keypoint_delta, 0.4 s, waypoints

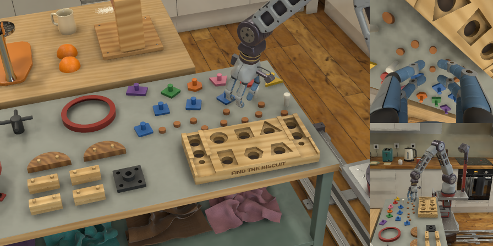R 119 1044 1424, -14 98 11, -62 0 -78, 24, tips 18 -20 146, 18 20 145, -18 20 145, -18 -20 145. Base. Camera 1126, -3 62 78, 100 5 0

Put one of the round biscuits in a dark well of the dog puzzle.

R499565494503500503497500496t500498501i500502501m500502501r500498501
